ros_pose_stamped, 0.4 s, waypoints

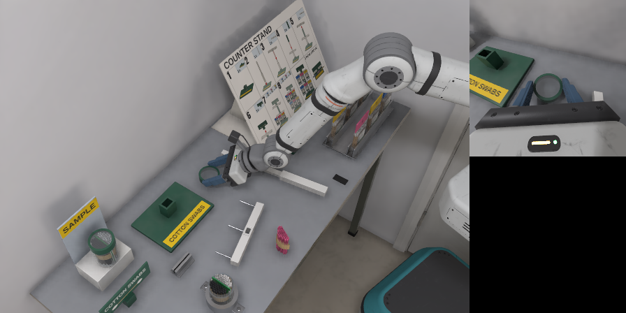R 648 517 775, 62 54 -57, 66 -75 1, 59. Camera -90 989 1827, 53 -40 -75, -61 -79 -1
pose: {position: {x: 0.6479, y: 0.5166, z: 0.7751}, orientation: {x: -0.829, y: -0.316, z: -0.432, w: 0.160}}
gripper: {position: 0.0587}

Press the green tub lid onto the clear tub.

pose: {position: {x: 0.5260, y: 0.5904, z: 0.8509}, orientation: {x: -0.829, y: -0.316, z: -0.433, w: 0.160}}
gripper: {position: 0.0498}
